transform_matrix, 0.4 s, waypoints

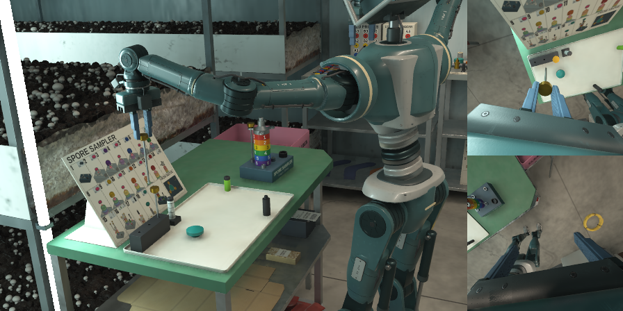R 354 -325 1315, 0 0 -100, 0 -100 0, 110. L 405 638 1193, 0 0 -100, -14 -99 0, 25. Base. Camera -866 1485 1653, 69 -64 -34, -69 -72 -6
right matrix: 1.000 0.001 -0.001 0.354 0.001 -1.000 0.000 -0.325 -0.001 0.000 -1.000 1.315; gripper: 0.110
left matrix: 0.989 -0.145 0.003 0.405 -0.145 -0.989 -0.004 0.638 0.003 0.004 -1.000 1.193; gripper: 0.025
base: 0.000 0.000 0.000

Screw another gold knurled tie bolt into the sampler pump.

right matrix: 1.000 0.001 -0.001 0.354 0.001 -1.000 0.001 -0.325 -0.001 -0.001 -1.000 1.315
left matrix: 0.967 0.255 0.003 0.401 0.255 -0.967 -0.004 0.636 0.002 0.005 -1.000 1.213; gripper: 0.019
